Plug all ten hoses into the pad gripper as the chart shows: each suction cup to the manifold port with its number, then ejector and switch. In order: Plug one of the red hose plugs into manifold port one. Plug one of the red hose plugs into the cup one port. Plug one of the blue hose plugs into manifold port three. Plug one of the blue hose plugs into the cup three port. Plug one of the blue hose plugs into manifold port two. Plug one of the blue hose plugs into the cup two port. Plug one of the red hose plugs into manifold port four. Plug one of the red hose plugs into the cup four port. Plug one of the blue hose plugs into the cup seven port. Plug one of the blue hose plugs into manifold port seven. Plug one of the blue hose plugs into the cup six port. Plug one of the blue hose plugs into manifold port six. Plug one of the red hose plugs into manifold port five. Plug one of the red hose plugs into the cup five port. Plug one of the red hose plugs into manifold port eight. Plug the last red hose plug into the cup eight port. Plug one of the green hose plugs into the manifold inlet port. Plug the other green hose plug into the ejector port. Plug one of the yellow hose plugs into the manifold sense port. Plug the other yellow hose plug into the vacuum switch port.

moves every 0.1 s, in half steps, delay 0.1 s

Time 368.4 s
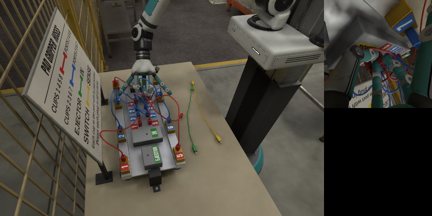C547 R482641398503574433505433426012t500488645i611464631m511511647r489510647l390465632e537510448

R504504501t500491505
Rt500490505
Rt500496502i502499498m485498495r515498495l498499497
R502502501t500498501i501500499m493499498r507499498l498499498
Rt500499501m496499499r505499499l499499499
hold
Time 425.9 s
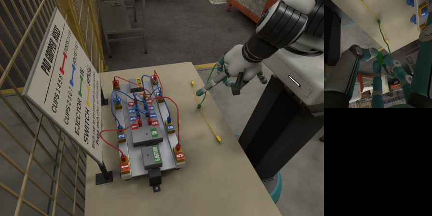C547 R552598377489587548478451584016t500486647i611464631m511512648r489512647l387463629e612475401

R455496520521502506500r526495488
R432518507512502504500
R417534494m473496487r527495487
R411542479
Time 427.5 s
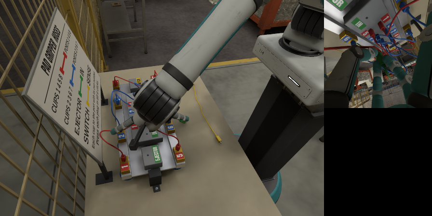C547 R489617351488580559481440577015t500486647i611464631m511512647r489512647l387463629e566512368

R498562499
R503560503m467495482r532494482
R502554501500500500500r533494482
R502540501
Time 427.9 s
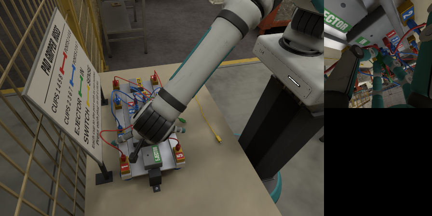C547 R488630350487580559481440577015t500486647i611464631m511512647r489512647l387463629e562520365

R500526503m466495482r533494482
R502512504r534494481
Rm465495481
R503498503
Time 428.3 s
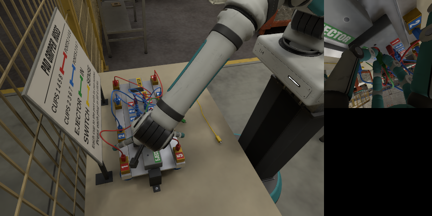C547 R488635350487580559481439577015t500486647i611464631m511512647r489512647l387463629e561524363

Rr535494481
Rm464495480r535494480
hold
R500504503502500501500r536494480
R501514506505500504500m463495480
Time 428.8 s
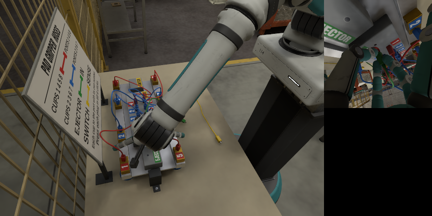C547 R488635350487580559481439577015t500486647i611464631m511512647r489512647l387463629e561524363

R501516506r536494479
R500510503500500503500m463494479r537494479
R502508501
R503510503
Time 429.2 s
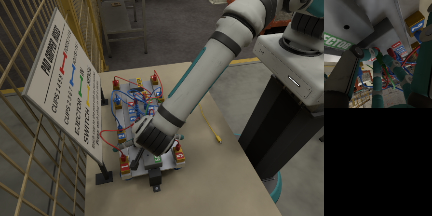C547 R487638350486578561482438576015t500486647i611464631m511511647r489512647l387463629e560526362

R503510500r537493478
R503510500m463494479
Rt500499500
R503508503m462493479
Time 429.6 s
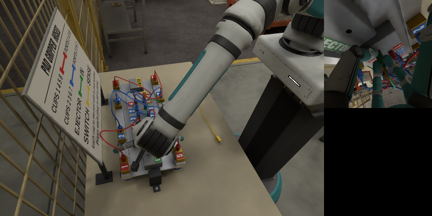C547 R488639350486578561482437576014t500487646i611464631m511512647r489512647l387464629e560528362

Rt500498501r538492478
Rm462493478
hold
Rt500497502r538492477
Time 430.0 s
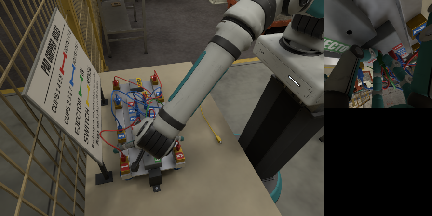C547 R488639350486578561482437576014t500487646i611464631m511512647r489512647l387464629e560528362

R505510504l500499499
R505514507t500496502r538491477
R505520507m462492477
R505524509t500495502r538491476
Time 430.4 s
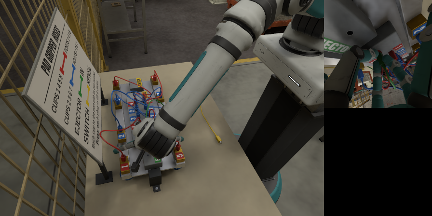C547 R488640350485578561482437576013t500488646i611464631m511512647r489512647l388463629e560528362

R505524509t500494503l499500499
R504524508t500492504r538490476
R505524507m462491476
R505522507t500490504
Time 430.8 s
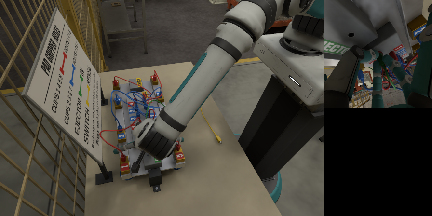C547 R488640350485578561483437576012t500490644i612464630m511512647r489512647l387463629e560529361

R504512508t500489505r539490475l499500500
R504506508t500488506
Rt500488506r539490475
R503506505t500487506m462491476r539490475
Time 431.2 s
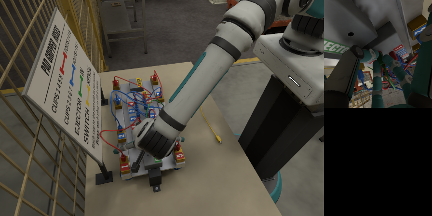C547 R488640350485578561482437576012t500489645i612464630m511511647r489511647l386463628e560528362

Rl501500501
Rt500486506m462491475l501500501
R503508505r539490474
R505510507t500485506l501500501
R505514507i502499498
R506520505t500484507r539489474
R506524505
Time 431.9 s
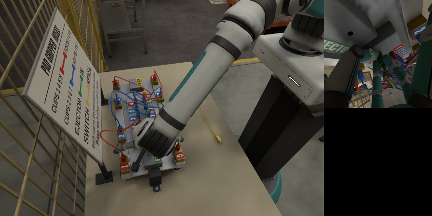C547 R488640350485578561482438576012t500488645i612464630m511511647r489511647l387463629e560528362

R506526505501500498500t500483508i500500499m461490475
R505526507t500481508
R504526511i501500499
Rt500479508i502499498l500500499
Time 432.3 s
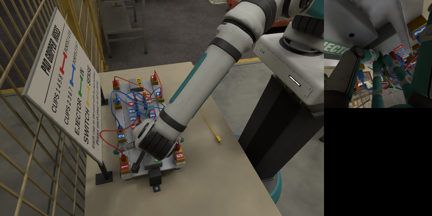C547 R488640350485578561483437576012t500490645i611464631m511511647r489511647l387463629e560529361

R504528514t500478508i502499498m461490474r539488473l500500499
Ri503499497
R504528511t500477509l497499496
R505526509t500476509
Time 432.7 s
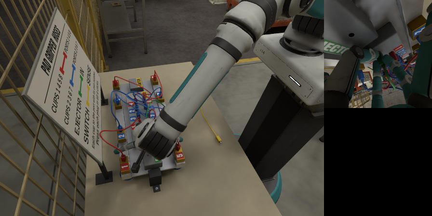C547 R488640350485578561483437576012t500489644i610464632m511511647r489511647l391464632e560529361

R504514508l496498494
R504506508t500475509m461489474l495498493
Rl494498493
Rm461490474r539489473l495499496
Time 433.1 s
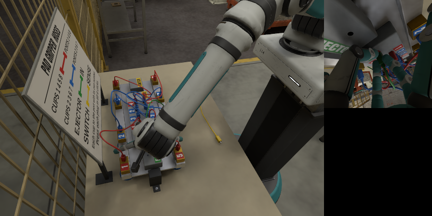C547 R488640350485578561482437576012t500487645i611464631m511510647r489510647l390464632e560528362

Rl496499496
Rl498499498
Rr539490473
R505514507
